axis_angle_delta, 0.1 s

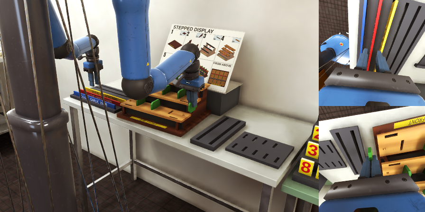R 442 -260 144, 17 -3 -99, 12 99 -1, 7. L 542 351 102, 0 0 -100, 98 -18 0, 27. Base. Camera -677 -716 636, 81 44 -39, 48 -88 0

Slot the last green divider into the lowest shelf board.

right position: 1.1 5.0 0.9; rotation: 0.34 0.20 0.92 0.6; gripper: 0.0
left position: 0.0 0.0 0.0
base: 0.0 0.0 0.0
